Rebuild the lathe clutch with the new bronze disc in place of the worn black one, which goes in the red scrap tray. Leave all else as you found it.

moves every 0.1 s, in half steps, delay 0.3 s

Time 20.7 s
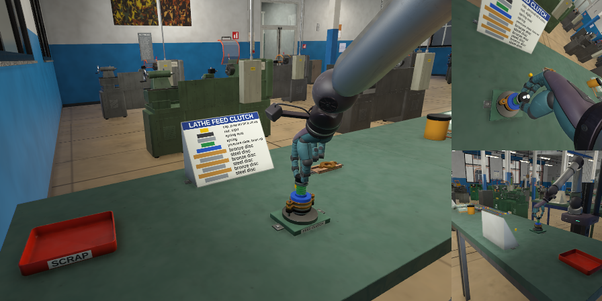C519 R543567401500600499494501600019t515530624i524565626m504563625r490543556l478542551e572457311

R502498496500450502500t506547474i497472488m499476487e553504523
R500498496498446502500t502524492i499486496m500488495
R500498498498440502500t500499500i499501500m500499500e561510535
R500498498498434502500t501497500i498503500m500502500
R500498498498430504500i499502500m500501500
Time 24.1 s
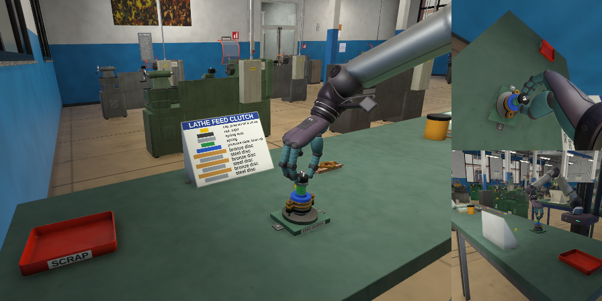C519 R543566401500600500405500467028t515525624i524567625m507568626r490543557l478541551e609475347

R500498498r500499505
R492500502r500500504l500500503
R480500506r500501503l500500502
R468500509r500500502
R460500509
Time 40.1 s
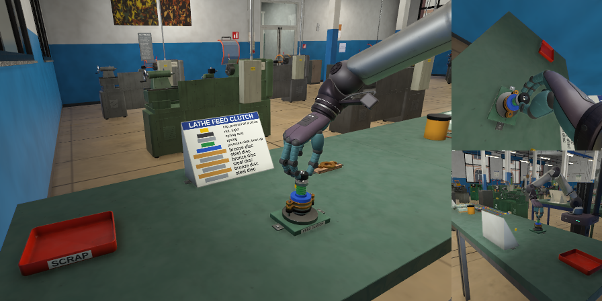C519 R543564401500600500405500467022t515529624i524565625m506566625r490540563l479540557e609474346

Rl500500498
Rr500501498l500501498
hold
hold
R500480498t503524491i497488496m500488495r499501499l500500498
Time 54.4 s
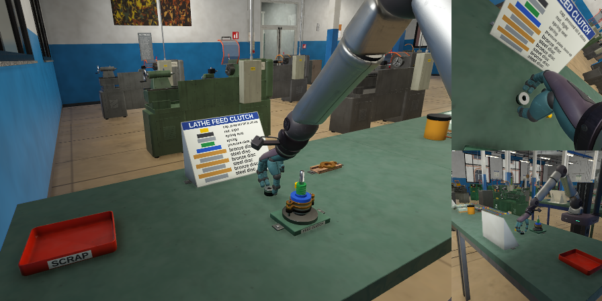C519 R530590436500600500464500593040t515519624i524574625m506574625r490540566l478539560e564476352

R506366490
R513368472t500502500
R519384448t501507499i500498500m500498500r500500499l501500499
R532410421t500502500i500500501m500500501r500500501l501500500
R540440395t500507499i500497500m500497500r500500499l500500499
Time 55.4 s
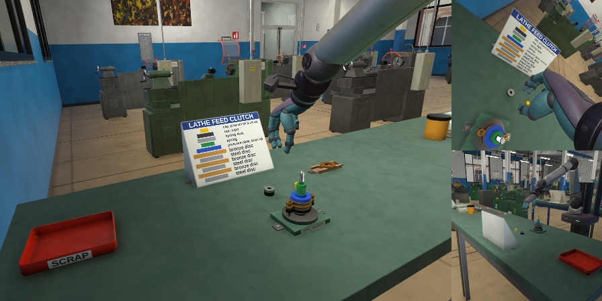C519 R536554419500600501464499593031t515526624i524572625m506572625r490540565l479539559e573459321

R515572466
R508584484
R504578496
R502560498
R502544498
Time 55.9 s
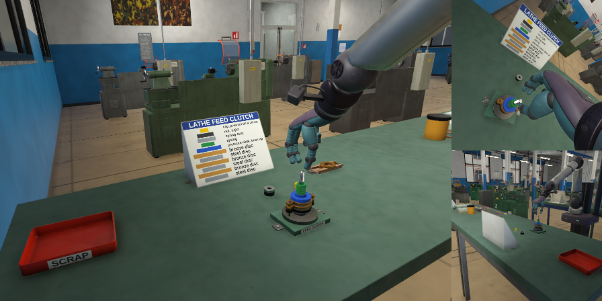C519 R543560402500600500464500593030t515525624i524571626m506570625r490540566l479539559e578456309

R502528498
R502516498
hold
hold
hold
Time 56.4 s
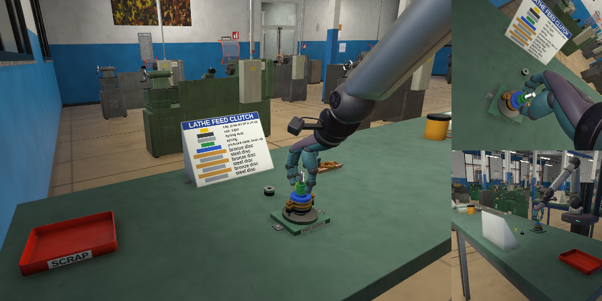C519 R543572401500600500464500593032t515524624i524571626m506570626r490540566l479539560e576458318

Rt500505500i500493500m500494500
hold
Rt500505500i500493500m500494500
Rt500505500i500493500m500494500
Rt500504500i500493500m500494500
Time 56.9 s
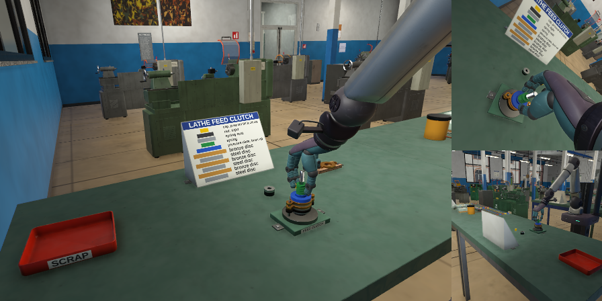C519 R543573401500600500464500593026t515526624i524567626m506567626r490540566l479539560e576458318

Rt500501499i500497499m500499499
Rt501507498i499496498m500497498r500500499l500500499
Rt501513496i499493497m500494497r500500497l500500497
Rt502516495i498491497m499492497l501500497
Rr500500497
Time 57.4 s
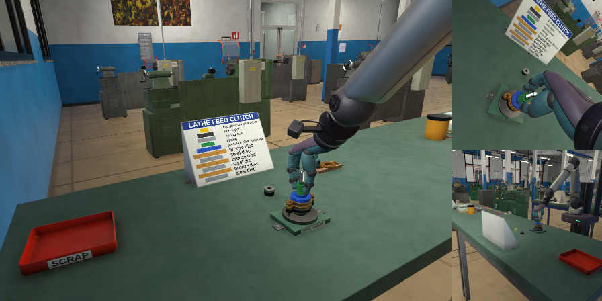C519 R543573401500600500464500593018t515529624i524561626m506562626r490540566l479539560e576458318

Ri498491497r500500497l501501498
Rl500500498
Rr500500497l500500498
Rr500500497l500500498
hold
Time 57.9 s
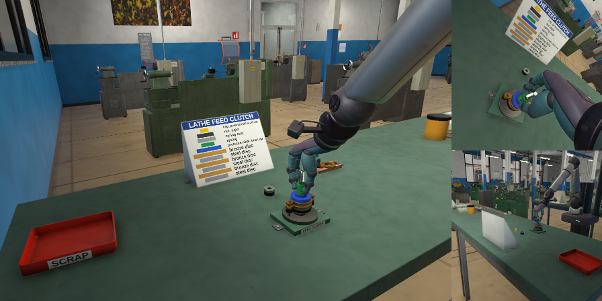C519 R543573401500600500464500593015t515531624i524561626m506561625r490540562l479540556e576458319

Rr500501497l500501498
hold
R502490498
R502474498r499501499l500501499
R502454498
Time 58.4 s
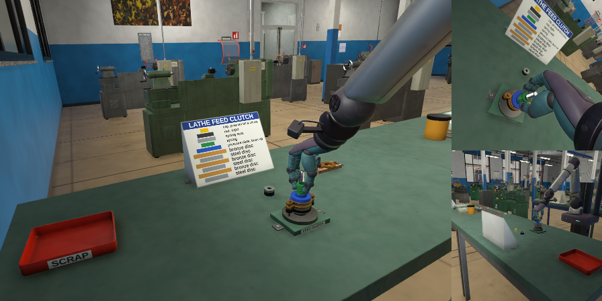C519 R543573401500600500464500593015t515531624i524561626m506561625r491541558l479540553e576458318

R502436498
R500424498r500502499
R502418498
R498420502
R490428508
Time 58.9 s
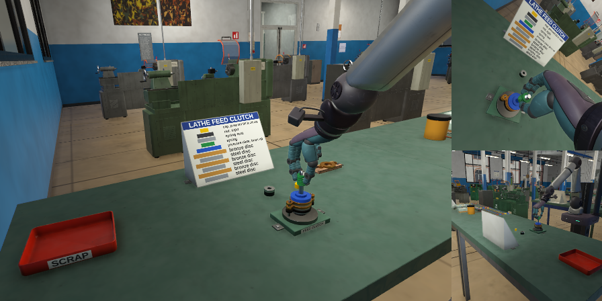C519 R543566401500600500464500593015t515531624i524561626m506561625r490542556l478542551e577457314

R472444519
R445466533
R421484550
R399494562
R388500570
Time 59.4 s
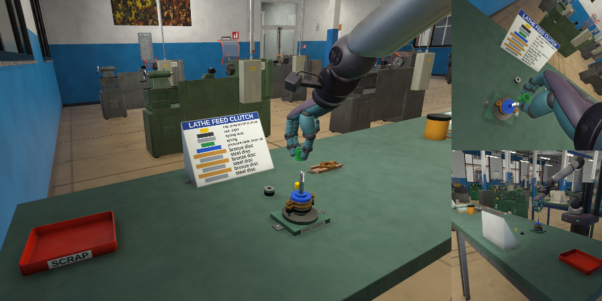C519 R540551403500600500464500593015t515531624i524561626m506561625r490543556l478542551e579456306

R384504569500502502500
R388518568
R397536562
R415560552
R435580539
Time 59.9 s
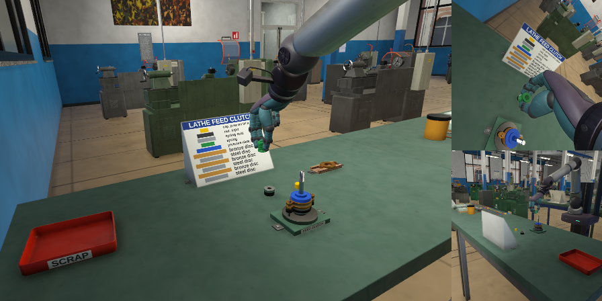C519 R519551416500600499464501593015t515531624i524561626m505561625r490543556l478542551e569459319

R457598523
R480608512502502500500
R492612504
R500614500
R502604500
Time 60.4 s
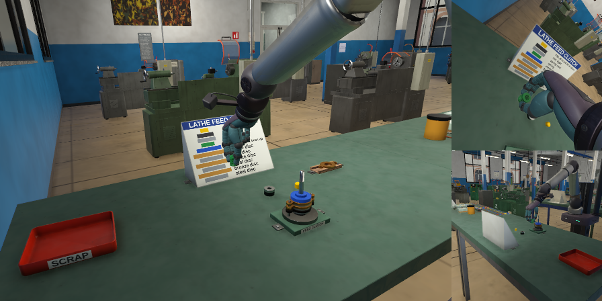C519 R503566425500600499465501594015t515531624i524561626m506561625r490543556l478542551e554468333

R502586500
R502562500t501514496i498490497
R502542498
R502524498
R502512498
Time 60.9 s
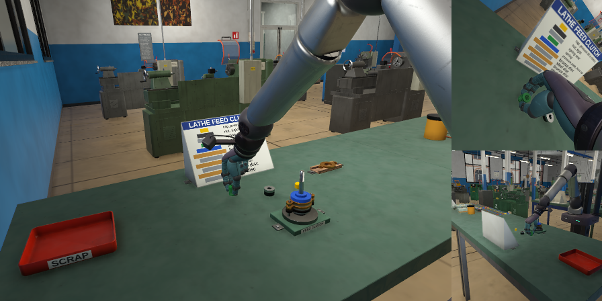C519 R502587425500600500466500594015t515531624i524561626m506561625r490543556l478542551e545476340

Rt501508498i499495498m500497498
Rt501500500i500501500m500500501
Rt500498500i500502500m500502500
Rt500496500i500504500m500504500
Rt500493500i500510500m500509500r500499502l500499502
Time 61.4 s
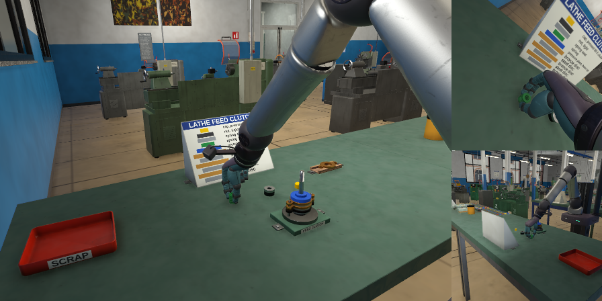C519 R502592425500600500466500594016t515530624i523561626m505561625r490543556l478542551e543479342

Ri500508500m500508500r500496503l500498504
Rt500498500m501504500r500499505l500499503
Rr500499503l501498503
Ri500499500r500500502l501498503
Rr500501504l501499503
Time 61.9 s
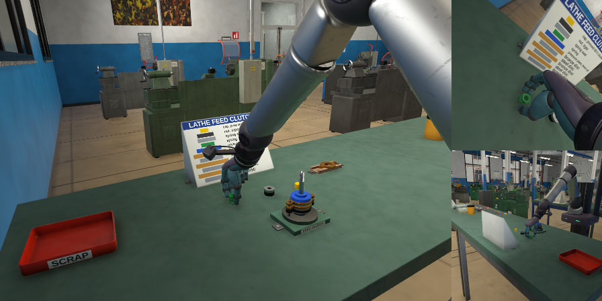C519 R502592425500600500466500594033t515523624i523571626m506570626r490541559l478540554e543479342

R504500498r500501504
Rr500500502
Rr500499501l500500501
R502498500r500499501
R502496500t500494500i500506500m500506500l500501501
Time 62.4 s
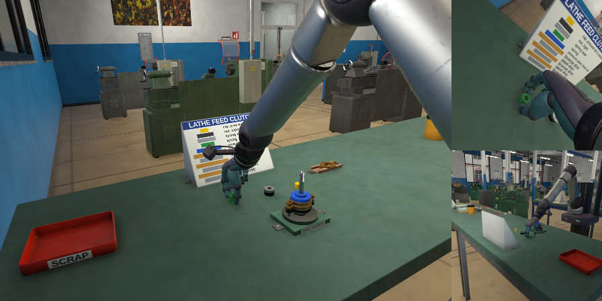C519 R503592425500600500466500594032t515523624i523570626m506570626r490541564l479538558e543479342

R502482500t500486500i500514500m500514500r500500501
R502462500
R502428500500502500500
R502400498500504500500
R506376496500506500500
R512368492500506500500
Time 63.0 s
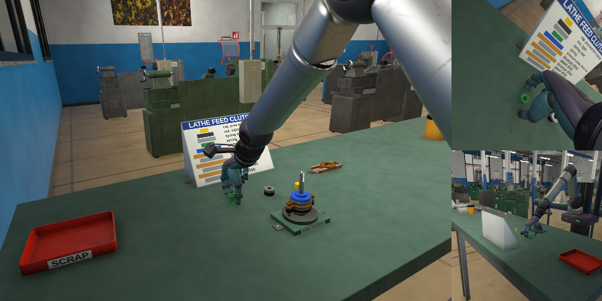C519 R503589425500600500466500594055t515512624i523582626m507582626r490541566l479539559e544478342

R530372483500506500500
R551386469500506500500
R577414454500508500500
R595440442500508500500
R609466434500508500500
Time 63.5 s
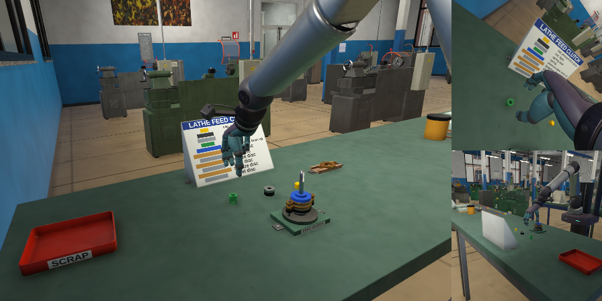C519 R504566424500600500469500595059t515509624i523584626m507584626r490541566l479539559e551469332

R618484429500508500500
R618494429500508500500
R614500431500508500500
R597510440
R577524454500504500500
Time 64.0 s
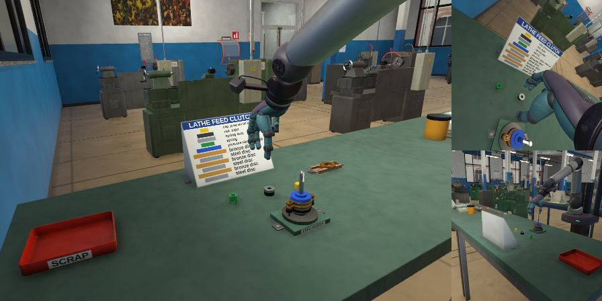C519 R523554413500600501474499597059t515509624i523584626m507584626r490541566l479539559e566459317

R551550469
R528576483
R512596492
R504602496
R502588498
